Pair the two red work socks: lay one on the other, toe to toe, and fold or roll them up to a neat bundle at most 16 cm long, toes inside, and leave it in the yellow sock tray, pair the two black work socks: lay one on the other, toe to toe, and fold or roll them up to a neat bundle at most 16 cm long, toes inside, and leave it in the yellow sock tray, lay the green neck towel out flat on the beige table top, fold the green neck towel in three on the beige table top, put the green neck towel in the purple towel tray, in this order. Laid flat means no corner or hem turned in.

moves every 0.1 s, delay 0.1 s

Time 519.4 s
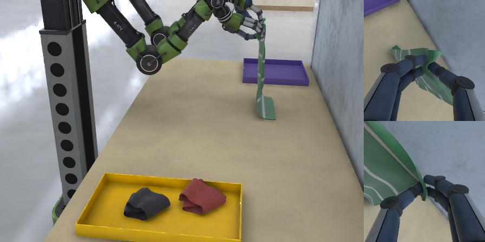C526 R576604659591540489527422443000t500494646i512507647m488506647e467627653 L584604710564576491550450429000t500513645i512496646m488496645e478628745

R447545504501501506500 L447545510501500510500
R446545504501501506500 L447545509502500510500
R446545504500501506500 L447545509501499510500
R446545505500501506500 L448546509502499510500
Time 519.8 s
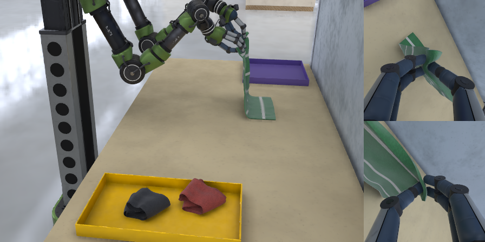C526 R559619662588545489532425443000t500494646i512507647m488506647e449636653 L566619712555583492554457428000t500513645i512496646m488496646e463637749

R447545505500501506500 L448546509502499510500
R447545504501501506500 L448546509502500510500
R447545504501501506500 L448546509501500510500
R447546504501501507500 L448546509501500510500
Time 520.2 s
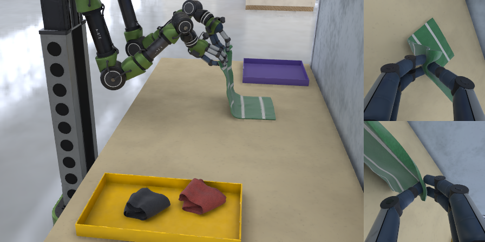C526 R542634664585551489536427442000t500494646i512507647m488506647e430642652 L549635714546589494559464428000t500512645i512496646m488496646e446642754

R448546504501501508500 L449546508502500511500
R448547504501501509500 L449547508502501512500
R449547504501501510500 L450548508503502513500
R449548504501501510500 L451549508502502513500
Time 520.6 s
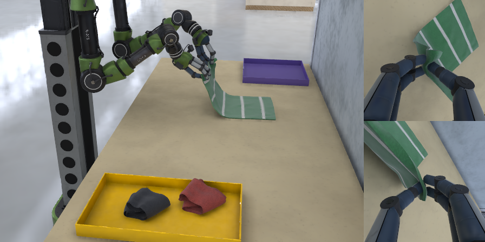C526 R524650666581558490542431441000t500494646i512507647m488506647e410644650 L532650716535593495562472427000t500512645i512496646m488496646e430644759

R450548504501501511500 L451549508502502514500
R449548504501501511500 L451549508502502514500
R450546504501500511500 L451547508503502513500
R450544504501500511500 L451544508503502512500
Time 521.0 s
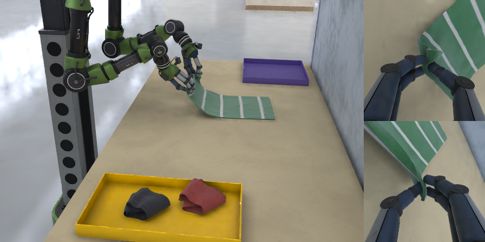C526 R508666669574567490549437440000t500494646i512507647m488506647e395642646 L515666719521598496564484425000t500512645i512496646m488496646e417643765

R452538503501500510500 L452539507502502511500
R453533503501501509500 L454534507501503510500
R455528503500501509500 L456528507501503509500
R458524503500501508500 L458524507501503507500
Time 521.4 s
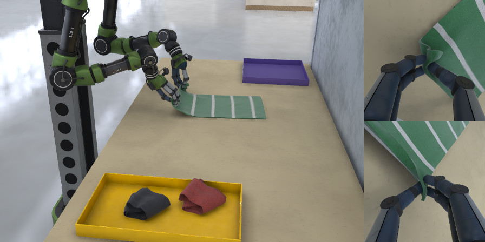C526 R492679671566575492556444439000t500494646i512507647m488506647e383638642 L500679721509600498563493423000t500512645i512496646m488496646e406640770

R464519502500501507500 L464519506501502506500
R472515501500501505500 L472515505
R483509500 L483509504501501503500
R491506499500500502500
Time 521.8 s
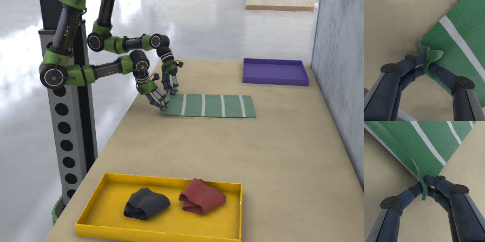C526 R480686672560580492560449439000t500494646i512507647m488506647e376635637 L488686722502600499561498421000t500512645i512496646m488496646e399637775

hold
R498502499 L499502503
hold
hold
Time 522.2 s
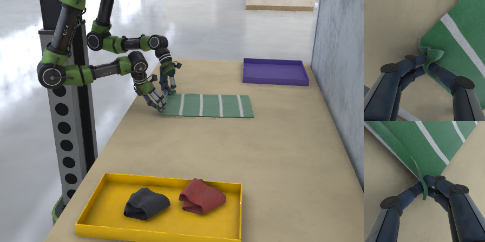C526 R478687673559580493561450439000t500494646i512507647m488506647e375634636 L486687723501600500561499421000t500512645i512496646m488496646e398637775

Rt500521488i500484492m500485492 Lt500481490i500511494m500511494
Rt500502495i500500497m500501497 Lt500497497i500495499m500495499
Rt500483499i500516499m500517499 Lt500515500i500478501m500478501
Rt500480500i500521500m500521500 Lt500520501
Rt500477501i500522501m500520501 Lt500521501i500476501m500475501
Rt500488500i500512500m500511500 Lt500511500i500487500m500486500
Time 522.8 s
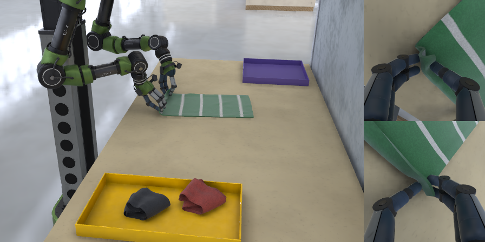C526 R478687672559581492561450439018t500482645i512517646m488518646e375634636 L486687723501600500561500421024t500522645i512481646m488482646e398637775

Rt500495500i500504500m500504500 Lt500503500i500494500m500493500
hold
L499500500
L499500501
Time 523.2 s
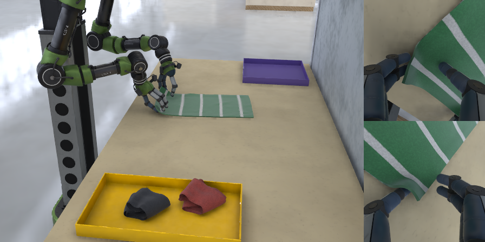C526 R478687672559581492561450439040t500472645i512528646m488528647e375634636 L486687723500600500561500421047t500533645i512469647m488469647e398637775

R500500500 L498500501
L497500502
Rt500498500 L496500503
L495500503
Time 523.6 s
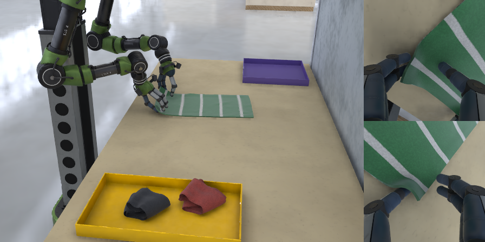C526 R478687672558581492561450438040t500472645i512528646m488528647e375634636 L485688724500600500561500421046t500532645i512469647m488468647e397637775

L495499503
R499500500t500498501 L494499503
R497498499501501500500 L494499504500501500500
R494496497502502501500 L494500504500503500500
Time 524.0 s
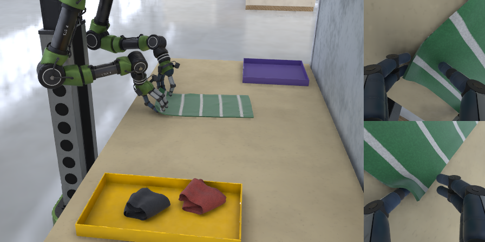C526 R478687672559581492561450438040t500471645i512528646m488528647e375634636 L483687725500600500561500421046t500532645i512469647m488468647e395636776

R490492494503504501500 L493500504500505500500
R486489492504505502500 L492500504500506500500
R485487491505507503500t500501499 L491499505500507500500
R486486491507511504500t500500499i500501500 L490500505500507500500
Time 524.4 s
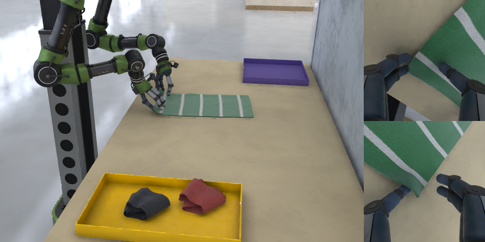C526 R474684670557582493559453434042t500470646i512528646m488528647e372633637 L481687726500600500556500417046t500532645i512469647m488468647e393635776

R490486493510516506500t500497500i500504500m500504500 L488500505
R495486494514522509500 L487500505500503500500
R500486496516527511500t500497500m500503500 L486498505
R502486497517531512500 L488495504500501500500
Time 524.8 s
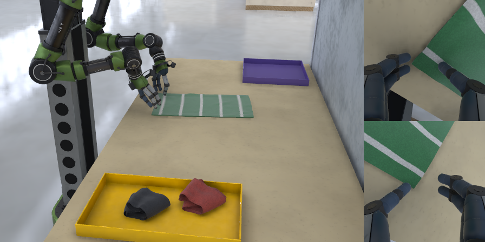C526 R471680668549587493547467418047t500468646i512531646m488531647e367631641 L477687728500600500551500414046t500532645i512469647m488468647e389633777

R503486498516533512500 L490491503
R503487498516534513500 L492486501
R504489499514535512500 L496484500500499500500
R504492500513536512500t500499500i500501500m500501500 L499485499500498500500t500501500i500499500
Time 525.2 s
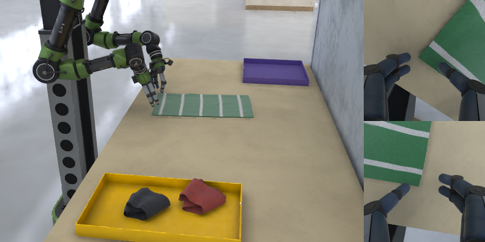C526 R471675667533594495515489402048t500467645i512532646m488532647e370633647 L474684729501600500551500414046t500532645i512469647m488469647e386631778

R504497502510537511500t500494500i500506500m500506500 L504488498500497500500t500507500i500493500m500493500
R503501504509538511500 L508490496500495500500
R503503505507538510500 L512493496500494500500m500494500
R504504506506539510500 L513494495500493500500
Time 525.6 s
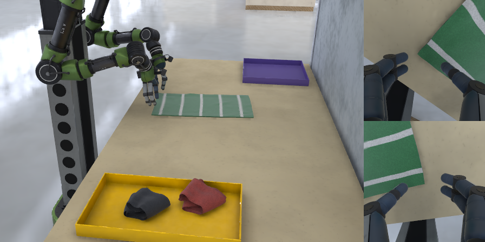C526 R472674668518598495472501404057t500462645i512536646m488536647e372634648 L475680728501600500555500416057t500538646i512464647m488463647e387631779

R504505506506538509500 L513495495500493500500
R504505506506538509500m500501500 L513495495500494500500
R503504505506533508500 L512496496500495500500
R502503505505528506500 L509497497500495500500
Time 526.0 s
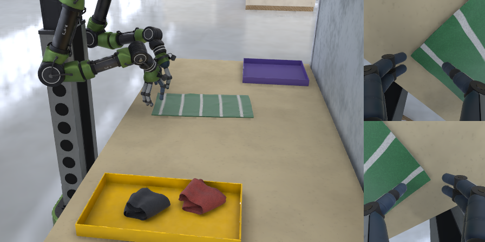C526 R473676670505600497433501426060t500461645i512538646m488537647e375635644 L479678726501600500561499421059t500539645i512462647m488462647e391634778

R501502503503519504500 L506498498
R500501502 L503498499
hold
hold
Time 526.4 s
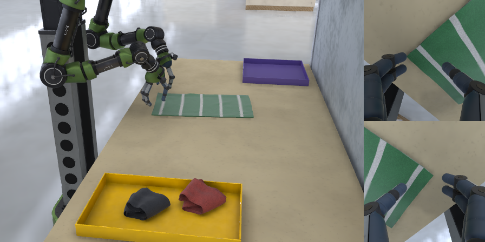C526 R474677671500600500419500442060t500461645i512538646m488538647e376635642 L482678726500600500564500423060t500539645i512462647m488462647e394635777

R500500500
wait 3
R500500500
hold
hold
R512501501500501500500t500501500i500499500m500499500 L511500500500499500500t500499500i500501500m500501500
R526501502500502501500t500505500i500497500m500496500 L524500499500497501500t500496500i500503500m500503500
R545501503500504501500t500501500i500500501m500499500 L543501498500495501500t500499500i500501500m500501500
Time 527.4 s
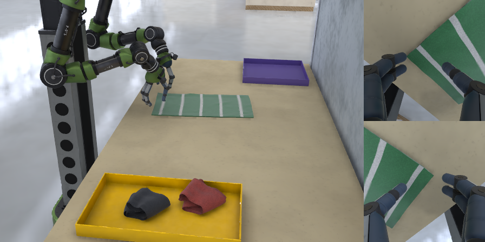C526 R474677671500600500418500442060t500461645i512538646m488538647e377636642 L482677726501600500564500423059t500539645i512462647m488462647e394635777

R560501503500504501500t500504500i500497500m500497500 L557502497501493501500t500496500i500503500m500503500
R570502503499505501500t500499500i500499500m500501500 L567501497501492501500t500501500i500500499m500501500
R575502503499506501500i500499500 L571501497501491501500i500500499
R575501504499506500500m500501500 L572500496501491500500t500501500i500499500
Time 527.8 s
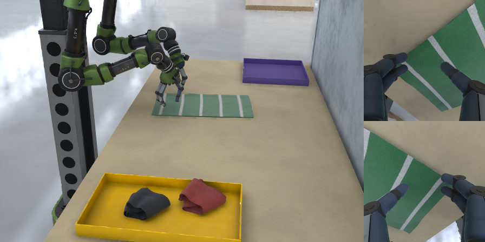C526 R492678671499600500416499446054t500464645i512535647m488535647e395642647 L499678724499600500569501428054t500536646i512465647m488464647e409641768

R575500505500506500500 L572500496501491500500
R575500505500506500500 L571500497501491500500
R575500504500506500500 L571500497500491500500
R576501504499506500500 L571500497500491500500
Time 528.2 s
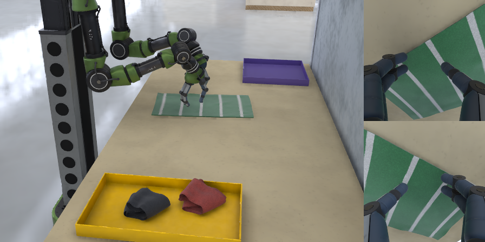C526 R518678672497600500412498452056t500463645i512536647m488536647e421643652 L524679722498600501576503436056t500537645i512464646m488464647e432644759

R575501504499506500500 L571500497501491500500
R575500504499506500500 L571500496501491500500
R575500504500506499500 L571500496501491500500
R573500504500506499500 L570500496500491500500
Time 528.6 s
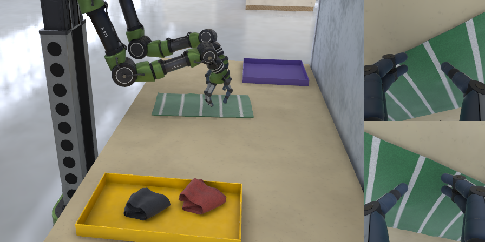C526 R544679673496600499409496459056t500463645i512536647m488536647e446638655 L548679721496600502583504444056t500537645i512464647m488464647e454640753

R569500504500505499500 L566500497500492499500
R558500503499504499500 L555499497500493499500
R545500502499503499500 L542499498501495499500
R526500501500502499500 L524499498
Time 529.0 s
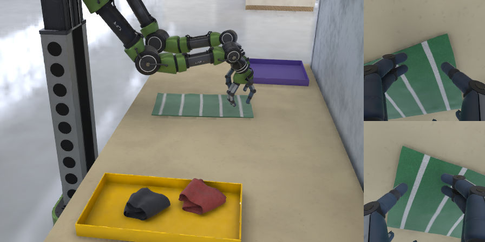C526 R569680673495600499407495464056t500463645i512536647m488536647e468626657 L571680719495600502588505452056t500537645i512464647m488464647e475631748

R511499501 L510499499500498499500
hold
L499498500
hold
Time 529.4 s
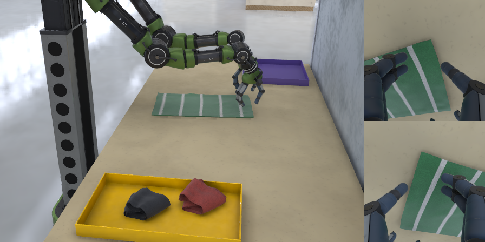C526 R576680673496600499406496466056t500463645i512536647m488536647e475620658 L578680718495600502589505455056t500537645i512464647m488464647e480627747

hold
hold
hold
hold
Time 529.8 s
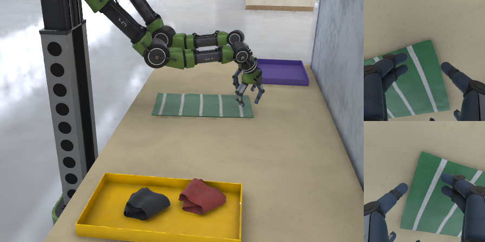C526 R576680673496600499406496466056t500463645i512536647m488536647e475620658 L578680718496600502589505455056t500537645i512464647m488464647e480627747

R498498500
hold
hold
hold
R498507497500501500500 L499508498
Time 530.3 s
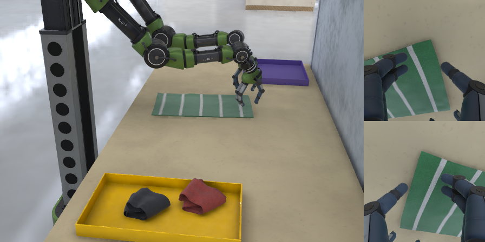C526 R576680674496600499406496466056t500463645i512536647m488536647e475621658 L578680718496600502589505455056t500537645i512464647m488464647e480627747

R497515495 L499516496
R497523493 L499525494
R497526494 L499527494
R497522495499500500500 L499523496
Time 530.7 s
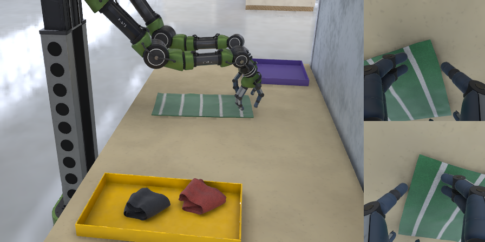C526 R575685672496600499406496467056t500463645i512536647m488536647e475621657 L578685717496600502589505455056t500537645i512464647m488464647e480627746

R497516497t500504500i500496500m500496500 L498516498t500496500i500504500m500504500
R497508498t500505500i500495500m500495500 L497508500t500495500i500505500m500505500
R496504499t500505500i500495500m500495500 L496504501t500495500i500505500m500505500
R495502499t500505500i500495500m500495500 L494503502t500495500i500505500m500505500
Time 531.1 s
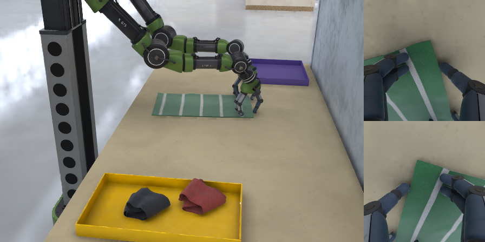C526 R575690671496600498406495467050t500466645i512533647m488534647e475621657 L578690716496600502589504455050t500534645i512467647m488467647e481627746

R494502498t500505500i500495500m500495500 L494503502t500495500i500505500m500505500
R494502498t500505500i500495500m500495500 L494503502t500495500i500505500m500505500
R494502498t500505500i500495500m500495500 L494503503t500495500i500505500m500505500
R494502498t500505500i500495500m500495500 L493504503t500495500i500505500m500505500
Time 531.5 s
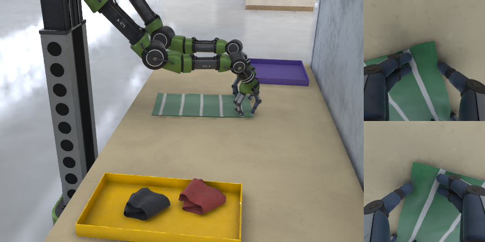C526 R573690670496600498406495467040t500471645i512528647m488528647e474622657 L576690717496600502589504455041t500530646i512472646m488472647e479628746

R494502498t500505500i500495500m500495500 L493504503t500495500i500505500m500505500
R494502498t500505500i500495500m500495500 L493504503t500495500i500505500m500505500
R494502498t500505500i500495500m500495500 L493504503t500495500i500504500m500505500
R494503498t500505500i500495500m500496500 L493504503t500495500i500504500m500504500
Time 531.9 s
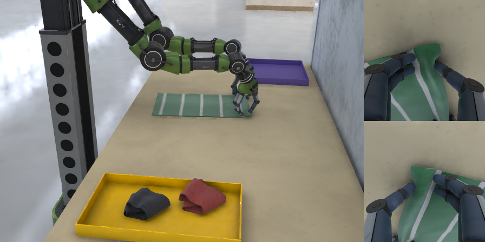C526 R572690670496600498406496467028t500477645i512522646m488523646e472623656 L575690718496600502589504455030t500525645i512478646m488478646e478629747

R493502498t500505500i500496500m500496500 L493504503t500495500i500504500m500504500
R493502498t500505500i500496501m500496501 L493503503t500495500i500504501m500504501
R493502498t500505500i500496501m500497501 L493503503t500495500i500503501m500503501
R494502498t500505500i500497501m500497501 L493503503t500495500i500503501m500503501
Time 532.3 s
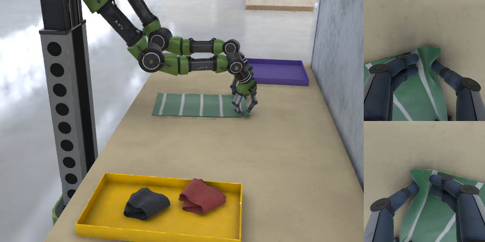C526 R570690669496600498406496467017t500483646i512516646m488517646e470624656 L574690718496600502589504455019t500520645i512483646m488484646e476630747

R494503498t500505500i500496501m500496501 L493504503t500495500i500504501m500504501
R493503498t500505500i500496501m500496501 L493504503t500495500i500504501m500504501
R493503498t500506499i500496500m500496500 L493504503t500494500i500504501m500504501
R494503498t500502499i500495500m500495500 L494504503i500504500m500504500
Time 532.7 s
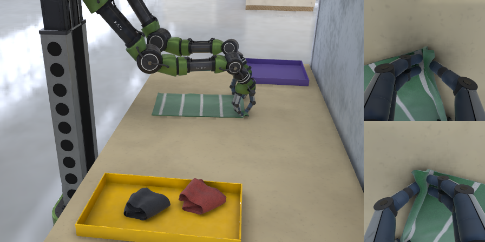C526 R569690669496600498406496467009t500486646i512511647m488512647e469626656 L572690719496600501589504455011t500517646i512489646m488489646e475631748

R495503498i500495500m500495500 L495504503t500499499i500504500m500505500
Ri500495500 Li500504500m500505500
Ri500494500m500495500 Li500504500m500505500
R497504498t500503499i500494500m500494500 Li500504500m500505500
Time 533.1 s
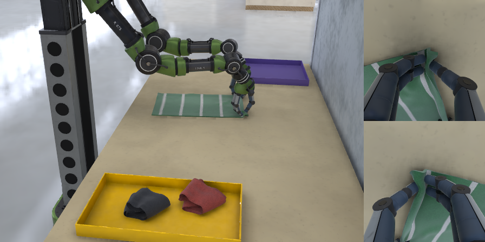C526 R568690669496600498406496467008t500483647i512508647m488509647e467626656 L571690719496600501589504455006t500517646i512494646m488493646e474631748

Ri500496500 Li500504500m500505500
Ri500500499m500493499 Lt500499499i500504500m500499500
Rt500508497i500495497m500495497 Lt500495498i500501499m500502499
Rt500517493i500488494m500489494 Lt500485494i500507496m500509496
Rt500524488i500482491m500483490 Lt500477490i500513493m500515493
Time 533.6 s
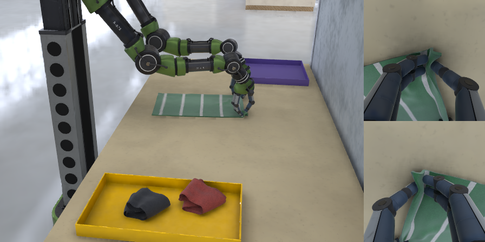C526 R567690669496600498406496467005t500483646i512506647m488506647e467627656 L571690719496600501589504455005t500519646i512498646m488495646e474631748

Rt500525488i500481491m500481491 Lt500476489i500515492m500517492
R498502498 L497502502
R494493498500500500500m500482491 L494494502500501499500
R490483497501499499500 L490483503500501498500
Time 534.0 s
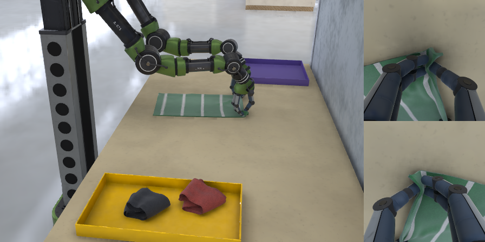C526 R567690669496600498406496467000t500487645i512503646m488505646e467627656 L571690719496600501589504455000t500515644i512499645m488498645e474631748

R483469497501497497500 L483469504499503497500
R477459496501496496500 L478459505499504497500
R474460496501495497500 L475460506499505498500
R476468496500496498500 L477468506500504498500
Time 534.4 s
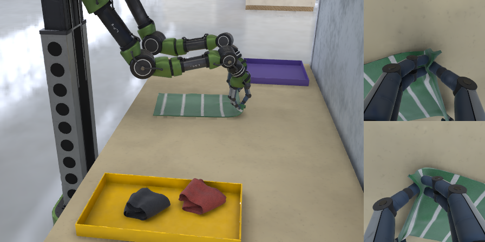C526 R562680669499600500407499464000t500487645i512503646m488505646e461631655 L566681720499600500588501452000t500514644i512499645m488499645e468634750

R484482496500497500500 L485481505
L492492504
hold
R499499496
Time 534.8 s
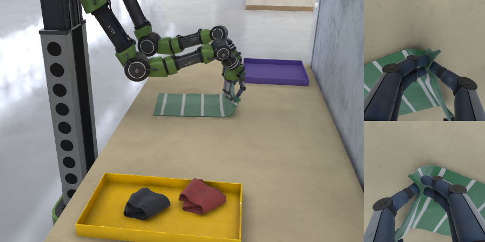C526 R558674669500600500408500460000t500486645i512503646m488504646e456633654 L561674721501600500586499449000t500514644i512499645m488499645e463636751

hold
hold
R489495495499498496500 L489494506501502497500
R478491495499496492500 L478490507501504493500
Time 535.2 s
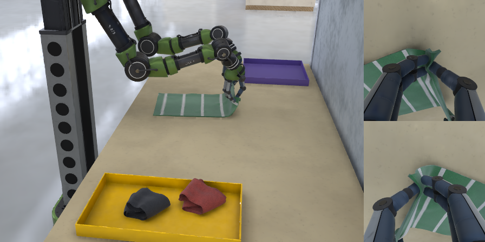C526 R558674669500600500408500460000t500486645i512503646m488504646e456633654 L561674720501600500586499449000t500514644i512499645m488499645e463637751

R462488494498493487500 L462487509501507488500
R450488495497491483500 L449487509502510483500
R440495495496489480500 L440494510502511480500
R437503496496488478500 L438503509503512478500
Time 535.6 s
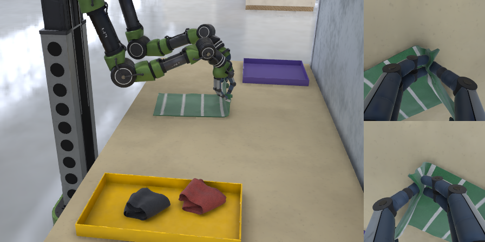C526 R546670669516599499413513453000t500486645i512503646m488504646e442639653 L549670722515599499580487442000t500515644i512499645m488500645e450641754

R440515497496489480500 L441515509503511480500
R448524497495490482500 L448524507504509482500
R460531497496493487500t500524488 L460531506503507487500
R471533497497495492500 L471533505503505492500
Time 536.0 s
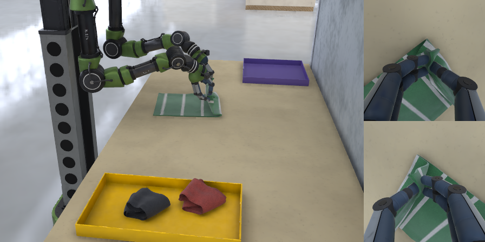C526 R527675671538593498425529441000t500486645i512503646m488503646e412644650 L530675723537593497567471432000t500515645i512499645m488501645e420643762

R483529497498497496500 L483529505502503496500
R490523497 L490523504
R495514497 L495514504
hold
